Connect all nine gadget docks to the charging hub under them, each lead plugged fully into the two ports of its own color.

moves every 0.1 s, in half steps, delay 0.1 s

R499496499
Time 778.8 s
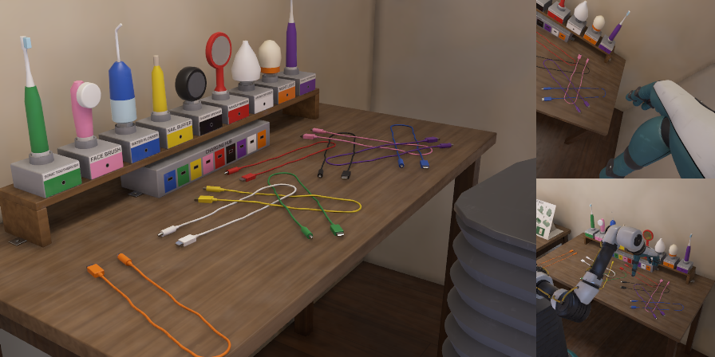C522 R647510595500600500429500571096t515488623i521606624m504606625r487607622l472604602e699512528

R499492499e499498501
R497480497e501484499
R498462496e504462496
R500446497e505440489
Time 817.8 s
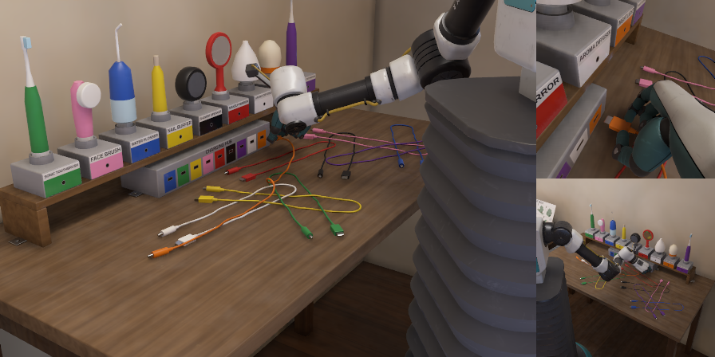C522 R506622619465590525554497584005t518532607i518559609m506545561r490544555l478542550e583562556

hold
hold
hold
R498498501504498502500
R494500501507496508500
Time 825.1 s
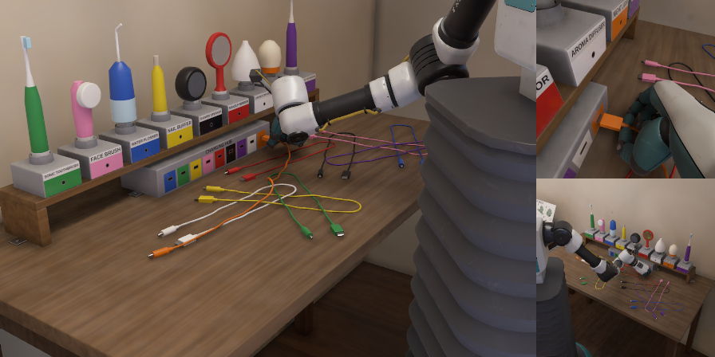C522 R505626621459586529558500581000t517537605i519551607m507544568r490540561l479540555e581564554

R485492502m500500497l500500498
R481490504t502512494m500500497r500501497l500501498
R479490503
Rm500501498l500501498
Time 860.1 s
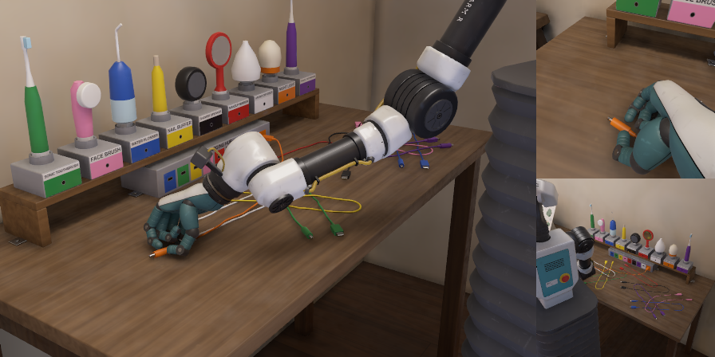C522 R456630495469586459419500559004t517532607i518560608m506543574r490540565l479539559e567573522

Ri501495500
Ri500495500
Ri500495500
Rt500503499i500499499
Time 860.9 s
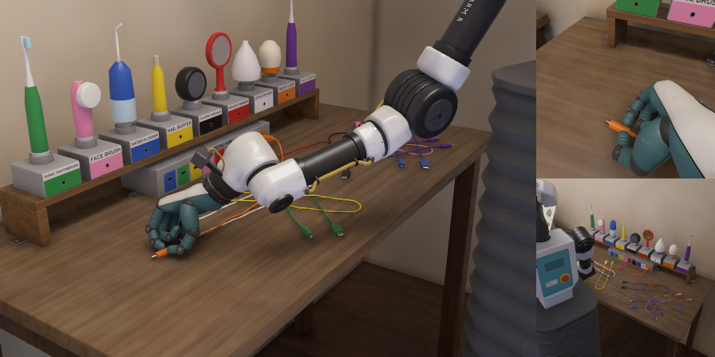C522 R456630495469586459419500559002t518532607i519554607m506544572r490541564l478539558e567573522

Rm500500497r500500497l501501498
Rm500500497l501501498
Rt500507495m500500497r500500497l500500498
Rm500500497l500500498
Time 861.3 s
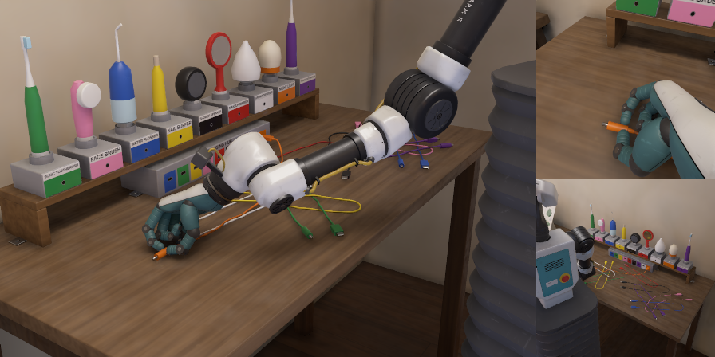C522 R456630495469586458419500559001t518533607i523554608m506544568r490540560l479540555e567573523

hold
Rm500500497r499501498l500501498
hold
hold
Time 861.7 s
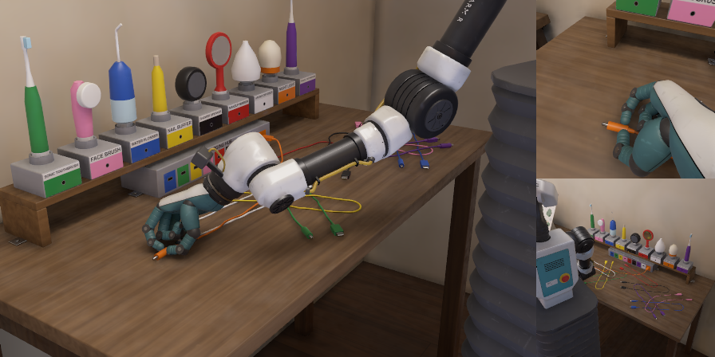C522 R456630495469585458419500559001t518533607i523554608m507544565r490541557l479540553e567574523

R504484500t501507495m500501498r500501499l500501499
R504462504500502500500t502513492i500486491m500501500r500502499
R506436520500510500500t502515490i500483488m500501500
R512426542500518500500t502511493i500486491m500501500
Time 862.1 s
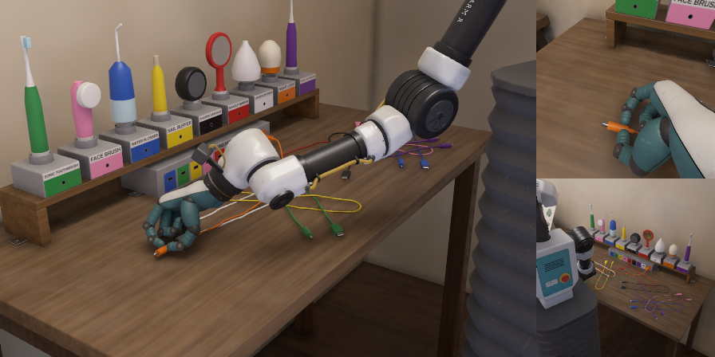C522 R456626495469585459420500560001t518534607i520555609m507545563r490542556l478542552e568574525

R520436570500530500500t501507494i502490493m500501499r500501499l500500499
R524452592502538500500t501510493i503488492
R526466600502542500500t501512492i503486491
R524470596500540500500t501514490i504484489
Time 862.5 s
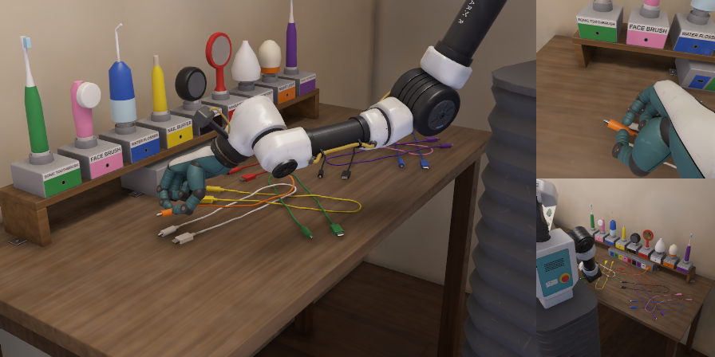C522 R459615508462586465432500573002t519533607i519554608m507546563r490543555l478542551e571575533

R520478576500532500500t501516489i504483487
R514484554500524498500t501518487i505481485
R508490528500514498500t501519487
Rt500515489i504484488
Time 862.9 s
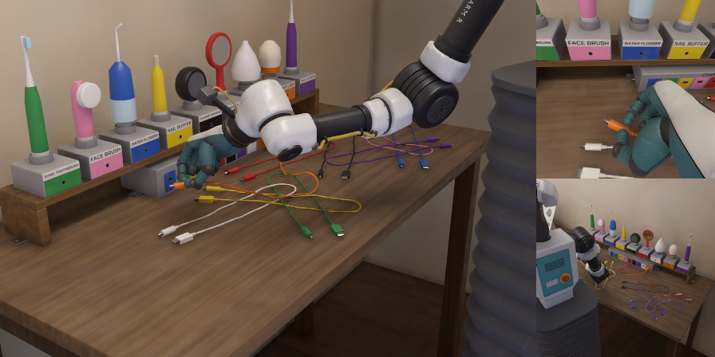C522 R463611525455586474451500587002t519533607i519554608m507546562r490543555l478542551e573575543

Rt500511493i503488492m500500499l500501499
Rt499508494i502490494
R502496500
Rl501500501 B500500497
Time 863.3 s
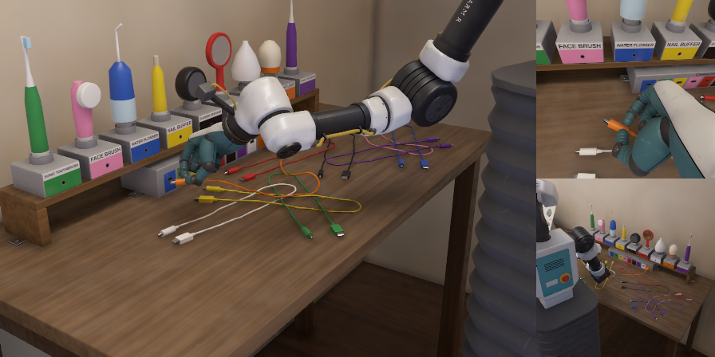C522 R463611526455586476453501588001t519533607i519554608m507546562r490544555l477542550e573574543

B500500487
B500500472
B500500457
B500500445
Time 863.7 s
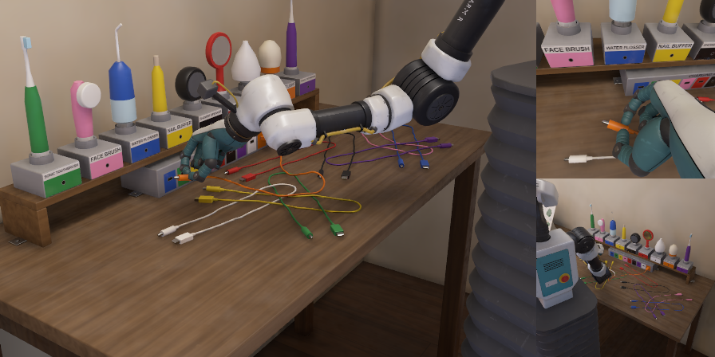C522 R465611533454586477457501590001t519533607i521554609m507546562r490544555l478542551e575574546

B500500436
B500500431
B501501427
B501501428
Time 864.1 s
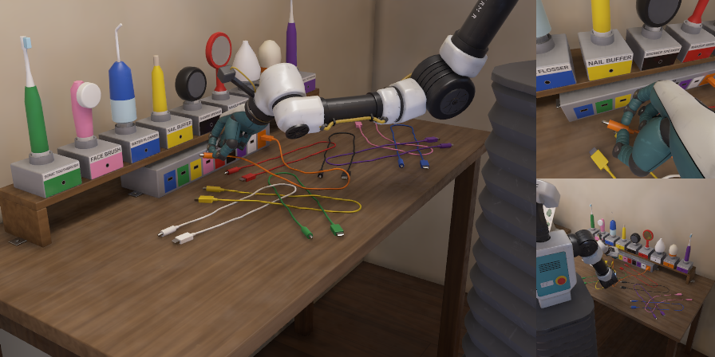C522 R477611568450586487477501597001t519533607i521554609m507546562r490544555l478542551e590574558

B500500431
B500500438
B500500447
B500500460
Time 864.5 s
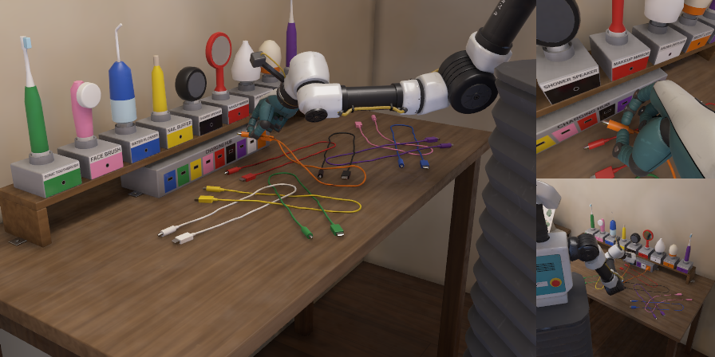C522 R496611597449586497496501600001t519533607i521554609m507546562r490544555l478542551e603574565

B500500475
B500500488
hold
hold
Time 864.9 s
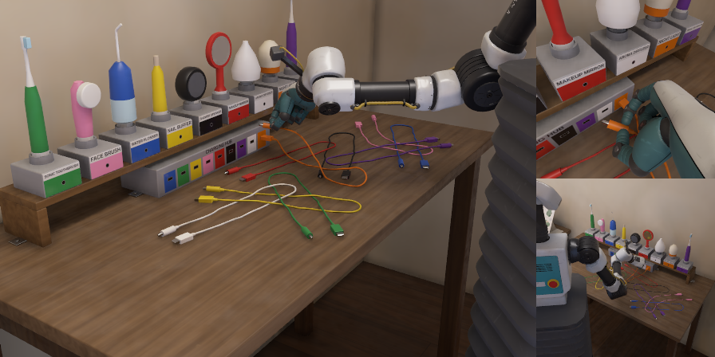C522 R503610606449586501503501600001t519533607i521554609m507546562r490544555l478542551e607574567

hold
hold
R520490519500510500500
R539482540500522500500
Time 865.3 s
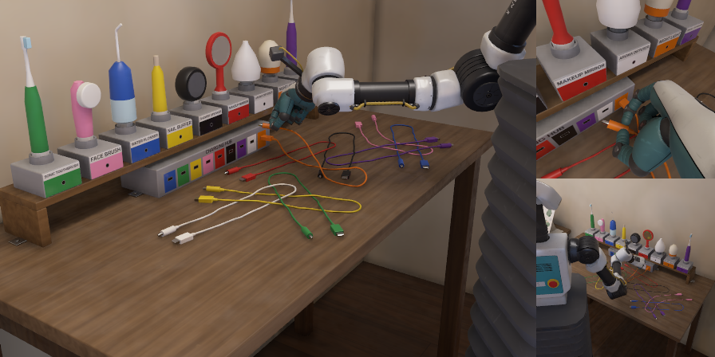C522 R503610606449586501503501600001t519533607i521554609m507546562r490544555l478542551e607574567

R559474563500536500500
R571468575502542499500
R575466582502546499500
R575466582502546499500t500509494i501487491m500500501
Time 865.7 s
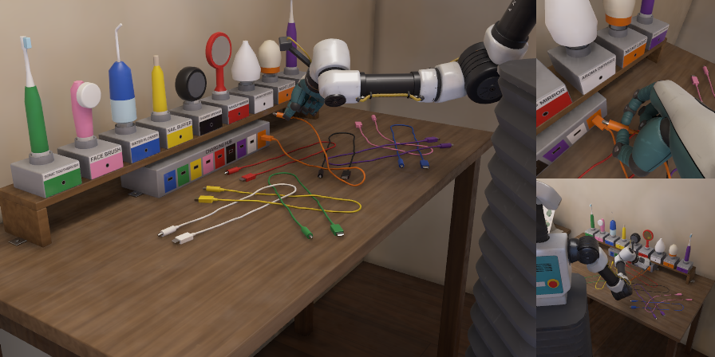C522 R515606620451586514528500596001t519533607i521554609m507546562r490544555l478542551e612570578

R575468582500548500500t500511492i501486489
R569474580499546498500t500514491i502484488
R546492575501538497500t501516489i504482486
R520514567501528497500t501515490i504483487
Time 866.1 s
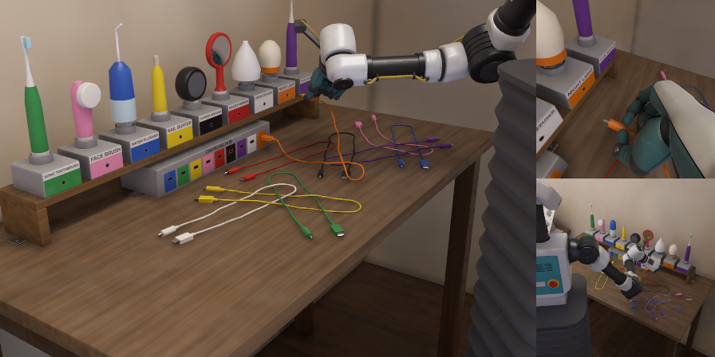C522 R528601635457586527554501584001t519533607i519554608m507546562r490544555l478542551e615564587

R491524549500516500500t500513491i503485489
R474522531500506500500t500514491i503484489
R477510513t500516489i504482487
R492502502t501518487i504481485
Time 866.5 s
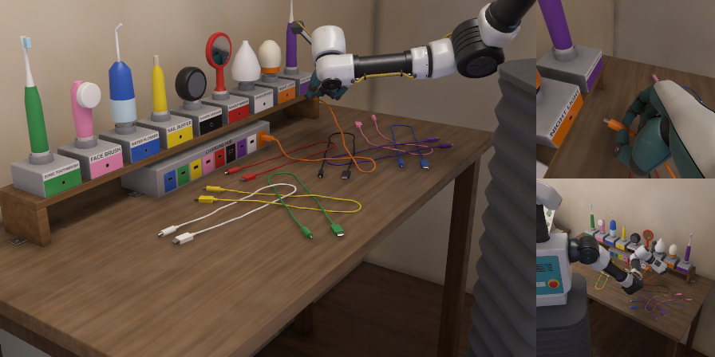C522 R528605647461586532565500576001t519533607i519554608m507546562r490544555l478542551e606563586

Rt501517488
Rt500513491i503485489m500500499
Rt499508494i502489493l500500499
R497496502499498498500t499507494i502490493
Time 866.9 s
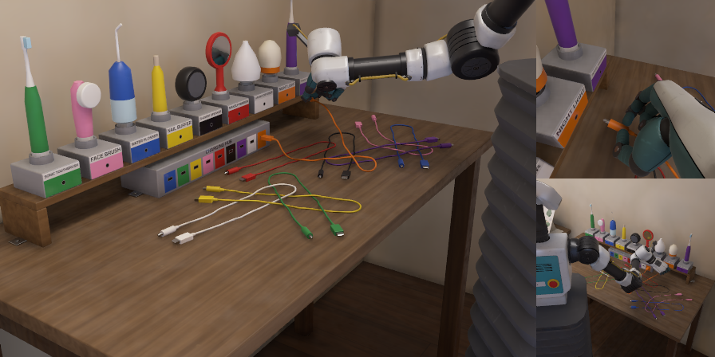C522 R528606647461586533564500576001t519533607i519554608m507546562r490544555l478542551e606563586

R490496506497494495500
R484494512493490492500m500500501l500500501
R484494512492490491500
R484494512492490491500
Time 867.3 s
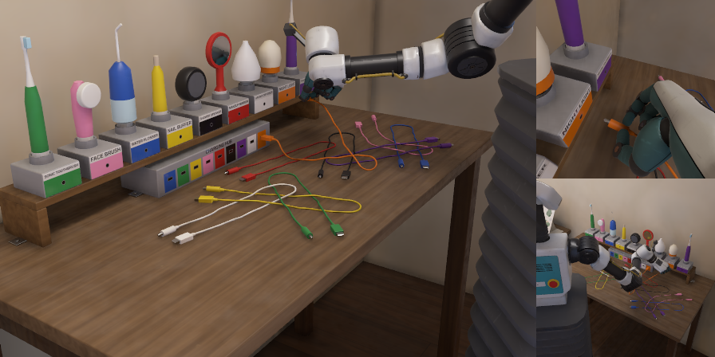C522 R526606649463589528561500579001t519533607i519554608m507546562r490544555l478542550e603561586

R483496510494490490500
R482496513494492490500
R483496510494492490500
R486496508496494493500
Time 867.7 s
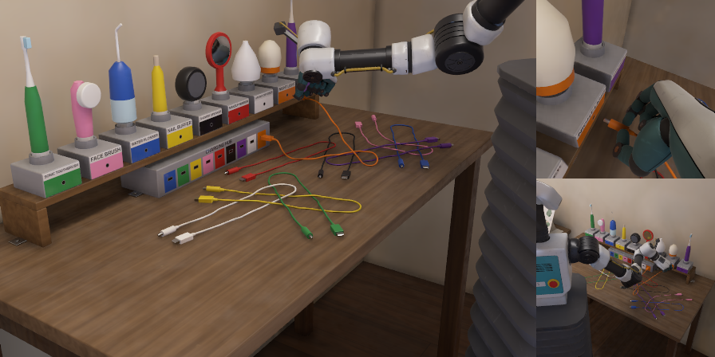C522 R522606651468592522556500583001t519533607i519554608m507546562r490544555l477542551e598560585

R491496505
R493496504
R495494503
R497494502
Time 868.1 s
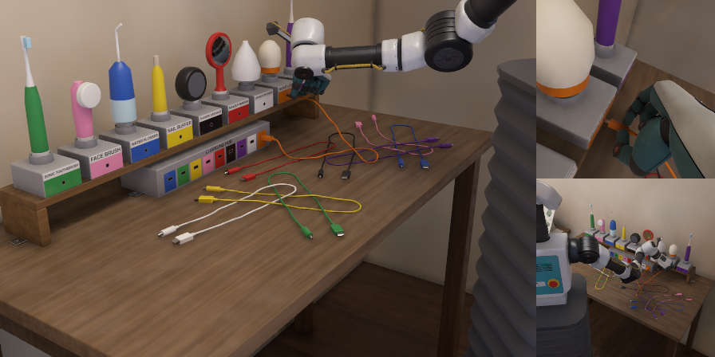C522 R520606653470594519554500584001t518533607i519555608m507546562r490544555l477542551e593558584

Rt499509494i503487492
Rt499511492i503485490
Rt500513491i504483488
Rt500515490i504482487
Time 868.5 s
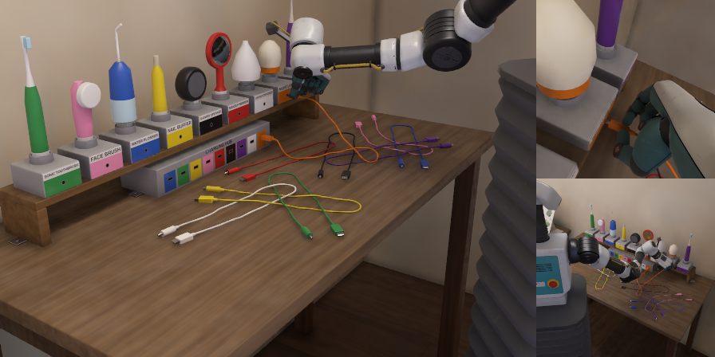C522 R520606653470593520554500584001t518534607i519555608m507546562r490544555l477542551e592558584

Rt501517489i505480485
R497496499t502523483i506476479r500500501
R494494501t503525481i507474476
R490494503
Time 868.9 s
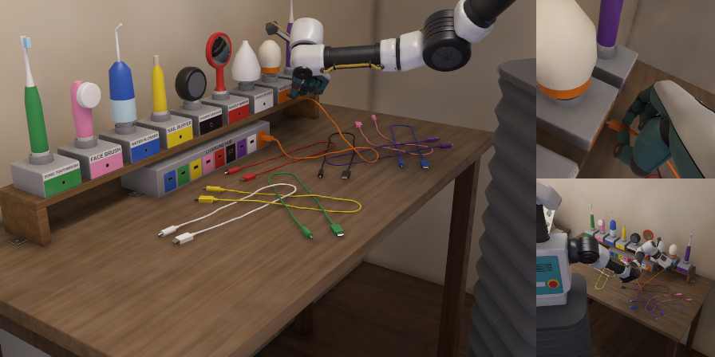C522 R520606653470593520554500584001t518534607i519555608m507546562r490544555l477542551e592558584

R487492505t503527480i507472475
R486492504i507471474
R484490505
R484492505
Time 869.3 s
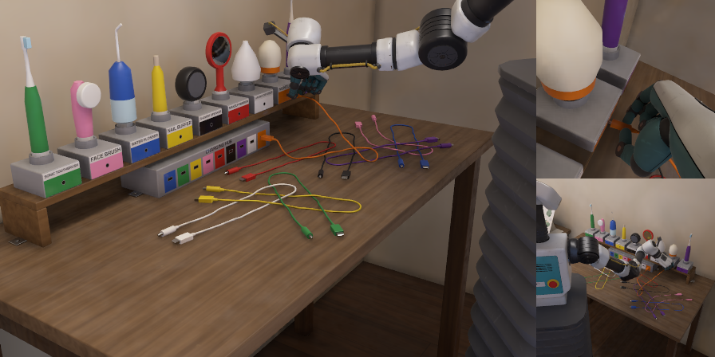C522 R518606654471594520554499584000t516536606i518555609m507546562r490544556l477542551e590557583

hold
hold
Rt507524482i508470472
hold
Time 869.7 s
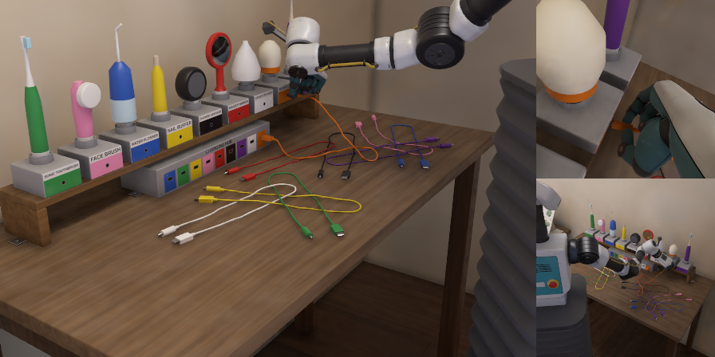C522 R518606654471594520554499584000t514537605i519556610m507546562r490544556l477542551e588556582

hold
hold
hold
R485492502
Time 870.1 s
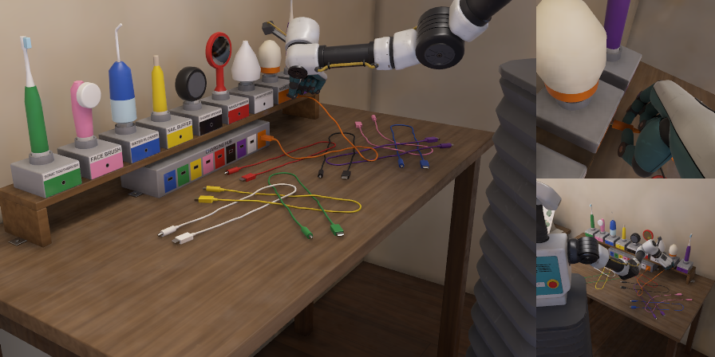C522 R518606654471594520554499584000t514536606i518556610m507546562r490544556l477542551e588556582

R481492504
R479492503t508525481i508471474
R479492503
hold
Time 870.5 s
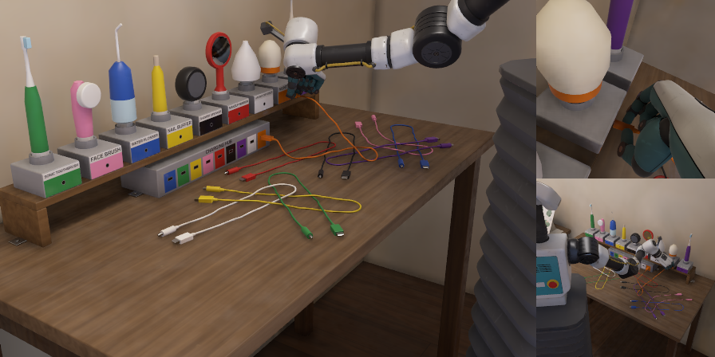C522 R517606655471594520555499584000t514536606i518556609m507546562r490544556l477542551e586556582

hold
R489490502t506520486i506476482
R493492500t502508496i502491495
R497494499t500499500i500501500
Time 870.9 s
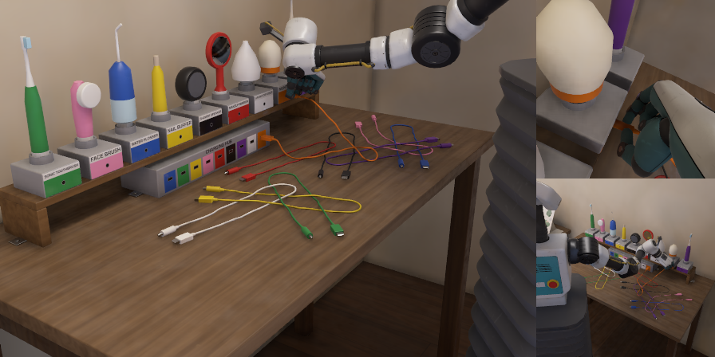C522 R517606655471594520555500584000t515536606i518556610m507546562r490544556l477542551e586556581

R499494498500500500500t500497500i500503500
R501496497t500495500i499505500
R506494494t502491501i499509499m500499505r500498503l501498502
R516476488t502496501i499508498m500499506r500499503l501497504
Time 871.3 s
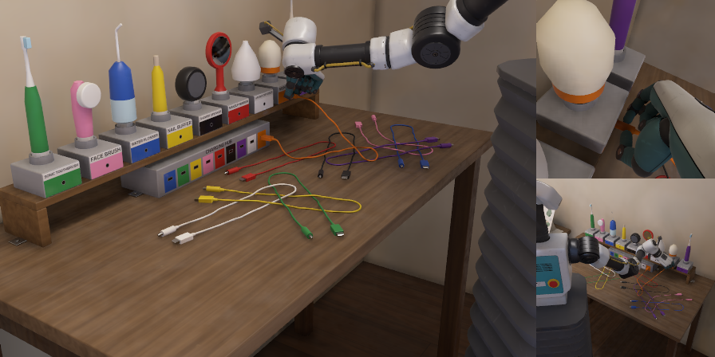C522 R516606655471594520555500584005t514532606i518560610m507546563r490543556l478542551e587556582

R524456482i500504498m500500506r500498506l501498504
R530442464500496500500t502502500i500500499m500500506r500499503l501498503
R528440445500490500500t501496500i500503500m500499505l501499505
R506462418501480502500m500499504r500500502
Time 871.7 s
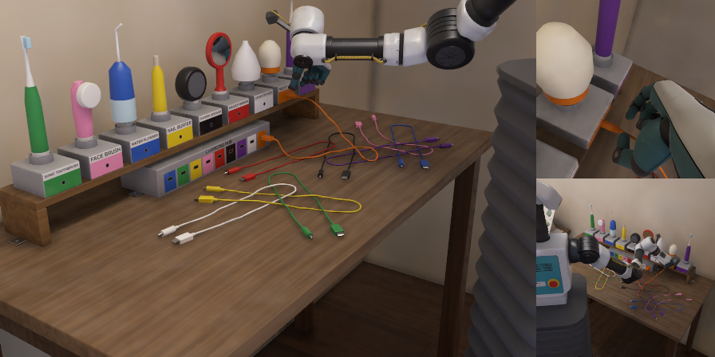C522 R521598650470593519553499585010t517530607i518565608m507545571r490541562l479539556e595557586

R479492399502470503500m500499503
R460516389502464503500r500500502
R452524392500464504500r500500502
R450528393499464503500
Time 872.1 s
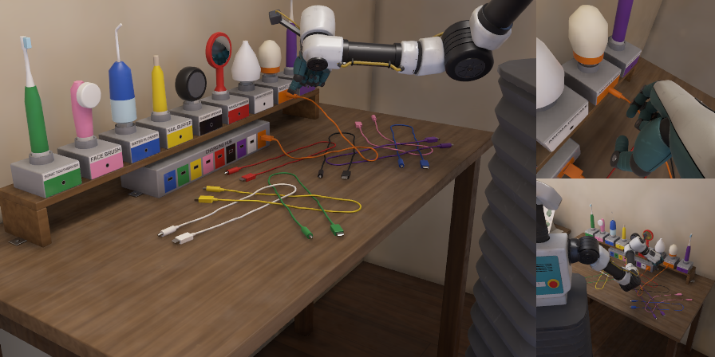C522 R515598627464592513532499595016t517525607i517569608m507543574r490541564l479539559e603565580

R451526394500462504500
R452524396500462504500r500499501
R452524396500464504500
R451524394500464504500r500499501
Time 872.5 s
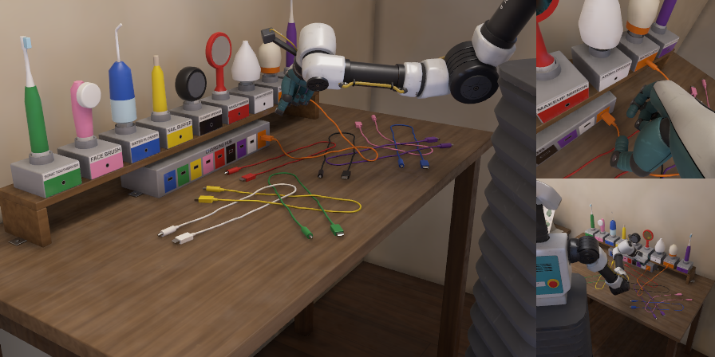C522 R506603609460592504510499600016t517525607i517569608m507543574r490541565l479539559e602571570

R450526393499464505500
R451526394499464505500
R453526398499464505500
R453524398499464505500
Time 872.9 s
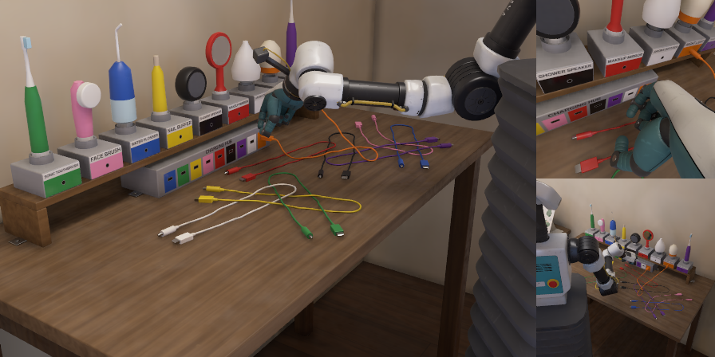C522 R495609587458591494485500599016t517525607i517569608m507543574r490540566l479539559e600576556

R456522403499466505500
R464516421498472504500
R474512443499480503500
R487504469499490503500
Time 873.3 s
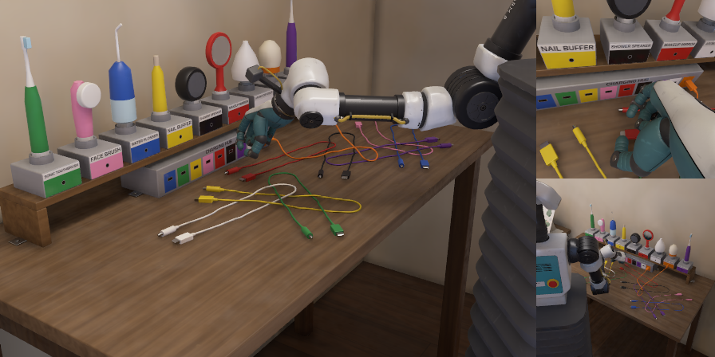C522 R486614568458589483462500593016t517525607i517569608m507543574r490540566l479539559e596577543

R497500488
hold
hold
hold
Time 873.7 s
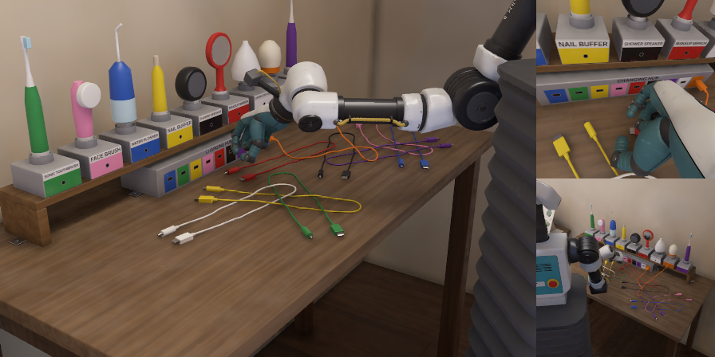C522 R486614566458589482461500592016t517525607i517569608m507543574r490540566l479539559e596577542

hold
B500500508
B500500523
B499500540
B499500553
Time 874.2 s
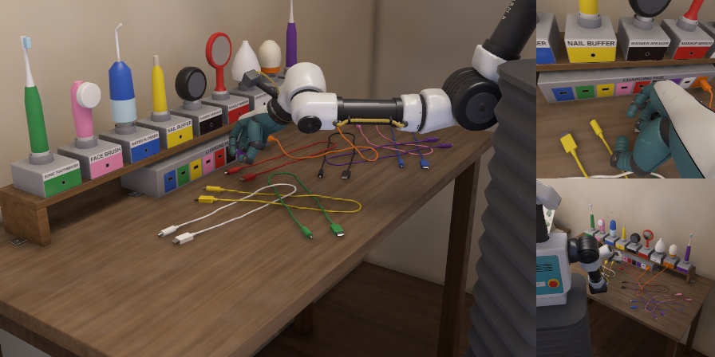C522 R483614562458589481458500591016t517525607i517569608m507543574r490540566l479539559e594577541

B499499562
B499499567
B499499566
B499500559
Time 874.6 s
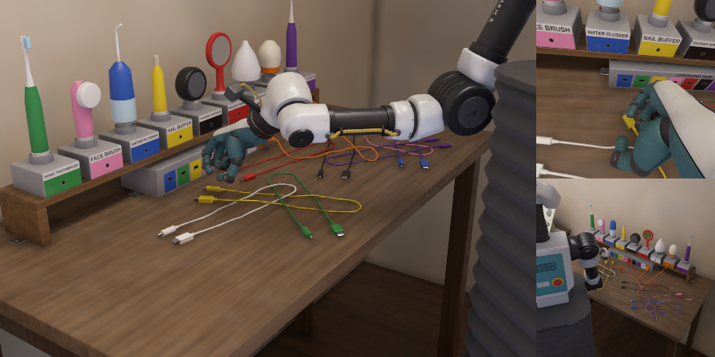C522 R473614535462589474443500582016t517525607i517569608m507543574r490540566l479539559e587577534

R502496499500498500500 B499500549
B500500534
B500500516
hold
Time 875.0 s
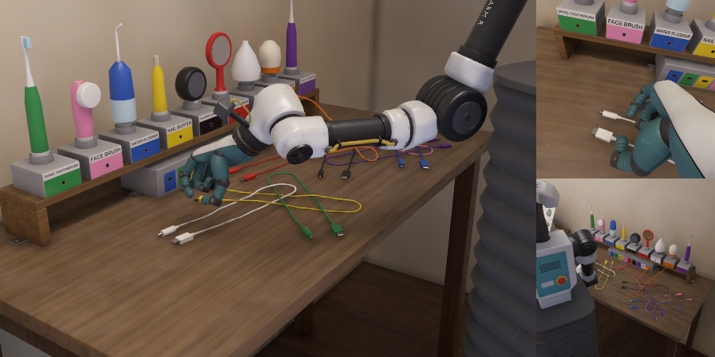C522 R469614510467589468431500572016t517525607i517569608m507543574r490540566l479539559e581577527

hold
hold
hold
hold
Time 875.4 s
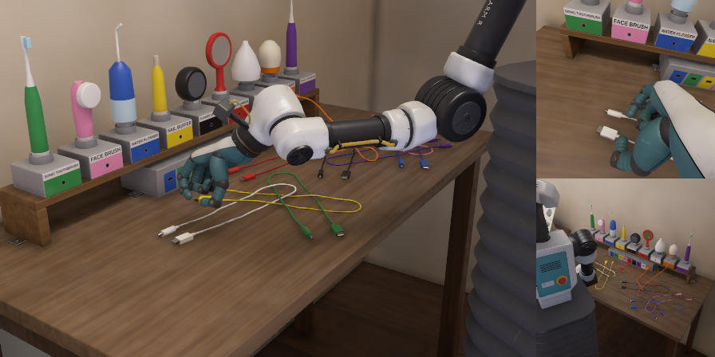C522 R469614510467589468430500572016t517525607i517569608m507543574r490540566l479539559e581577526

R503510508500502500500
R503524518500504500500
R503536516
R503532506
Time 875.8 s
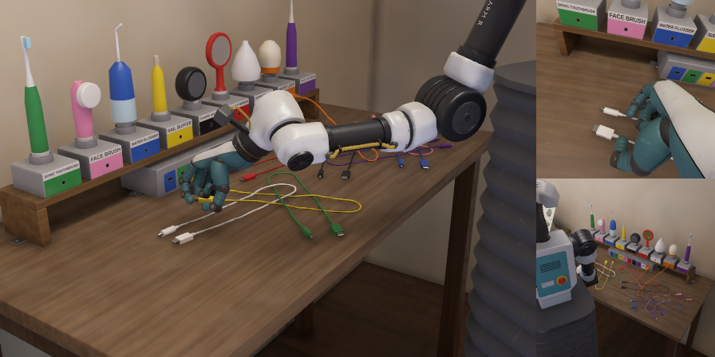C522 R469619512467589469431500573016t517525607i517569608m507543574r490540566l479539559e581577528

R502520500
hold
R502496498
hold
hold
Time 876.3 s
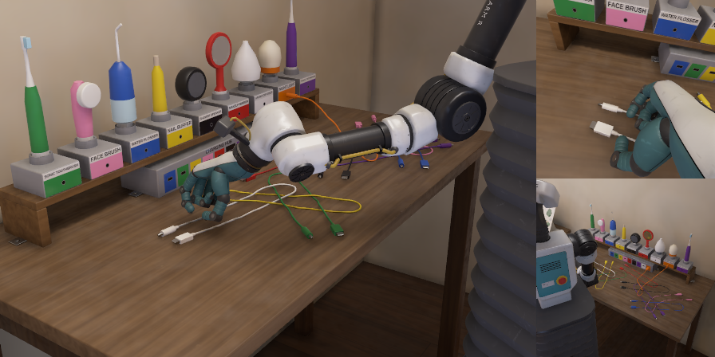C522 R469622512467589469432500573016t517525607i517569608m507543574r490540566l479539559e581577527

R490510489
R481524481
R480530479
R487530484502498500500
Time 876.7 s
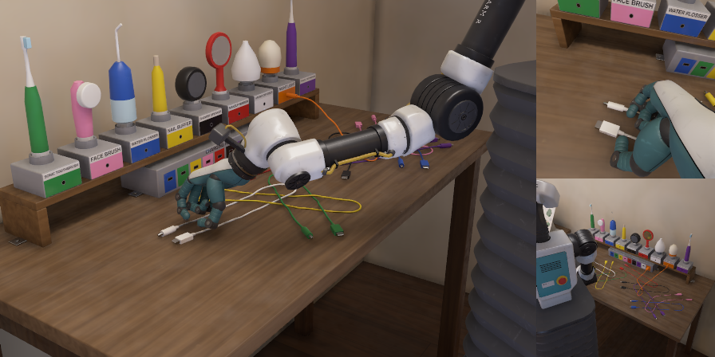C522 R466626510467589469432500573016t517525607i517569608m507543574r490540566l479539559e578575524

R494526491
R500520498500500500500
R502510500
hold
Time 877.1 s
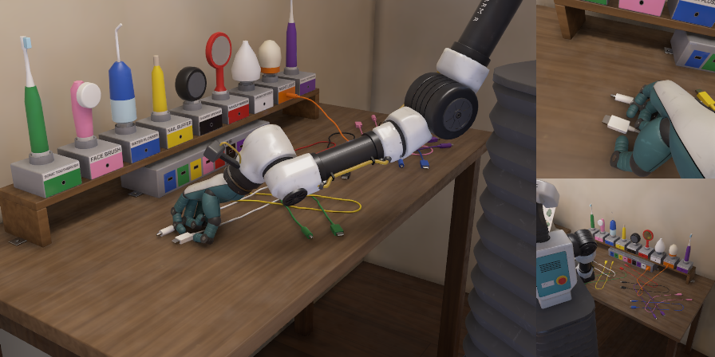C522 R465631509467589469431500573016t517525606i517569608m507543574r490540566l479539559e576574523

R502500500
hold
Ri499500500
Rt500504500i500496500
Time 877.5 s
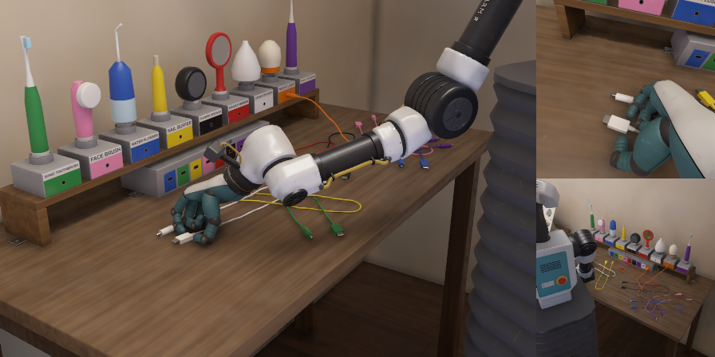C522 R465631508467589469431500573016t517525606i517569608m507543574r490540566l479539559e576574523

Rt500505500i500495500
hold
Ri501495500
Rt500502500i501495500
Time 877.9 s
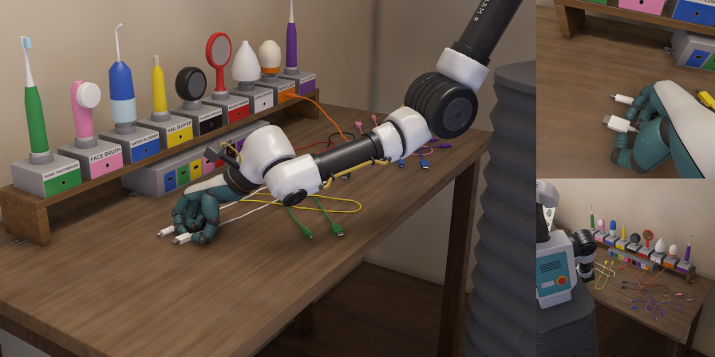C522 R465631508467589469431500573009t518529606i518564608m507543574r490540566l479539559e576574523

R504498499
Rt499503500i500495500
R502498500t499500500i500499500
Rt500504498i501495497m500500498r500500499l500501499
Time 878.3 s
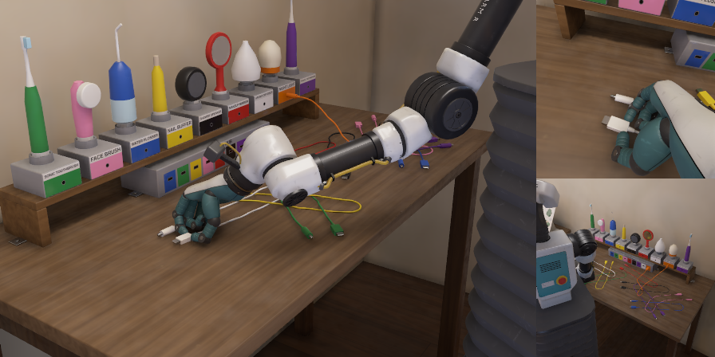C522 R465631509467589469431500573006t518531607i518560608m507543574r490540566l479539559e576574523

Rt501509496i502491495m500500497r500500497l500500497
Rt501511495i502489494m500500497l501500497
R502498500t500509496i501490495m500500497r500500497l501500497
Ri501491495m500500497r500500497l501501497
